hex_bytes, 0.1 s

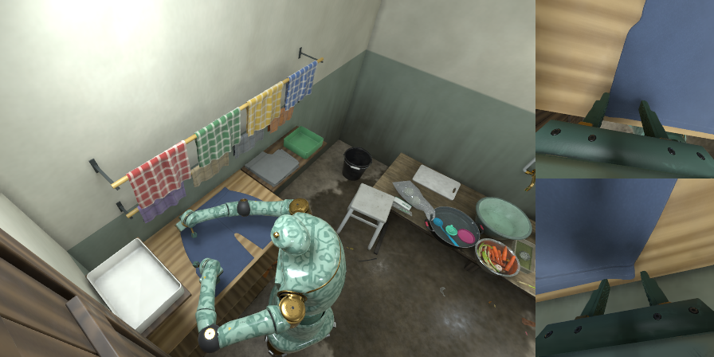R -426 1420 846, -40 85 34, -66 -1 -75, 54. L -219 1423 521, -6 100 7, 66 -1 75, 52. Base. Camera 2275, 3 76 65, 100 -4 0

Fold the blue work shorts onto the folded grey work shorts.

8348018368008008008257F980C84880080080086E800800800
